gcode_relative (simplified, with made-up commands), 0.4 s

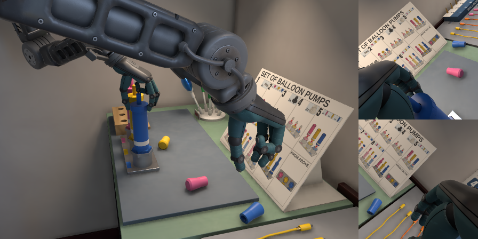R 523 -490 1010, -1 0 -100, 96 27 -1, 26, tips 15 26 125, 24 67 126, 6 68 125, -10 40 66. L 397 -62 975, 0 0 -100, -95 31 0, 45, tips 15 -16 124, 24 -76 125, 6 -76 125, -10 -41 62. Base. Camera 280 -913 1285, 25 89 -38, 96 -27 -1

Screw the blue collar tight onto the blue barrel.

T1 G91 G1 X0.0 Y0.0 Z0.0 A0.0 B0.0 C0.0 S26.2
T2 G91 G1 X-0.3 Y-0.3 Z-0.5 A0.3 B0.1 C-42.0 S30.2
T2 M100 (ring) 0.0 -1.0 -3.3
